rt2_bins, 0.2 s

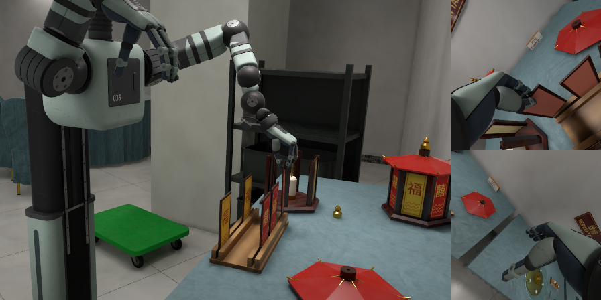R 428 -365 459, 0 0 -100, 100 0 0, 81, tips 13 -10 103, 18 89 104, 3 90 105, -11 90 102. L 539 181 195, 5 0 -100, -100 -3 -5, 0, tips 13 -33 104, 18 -45 105, 3 -44 105, -10 -43 102. Base. Camera 783 -920 487, -35 91 -22, 93 37 4

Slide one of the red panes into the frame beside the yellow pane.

0 128 128 128 128 128 128 0 128 128 128 128 128 128 128 128 128 128 128 128 130 142 164 129 129 141 255 128 128 128 128 128 128 128 128 128 128 128 128 128 128 128
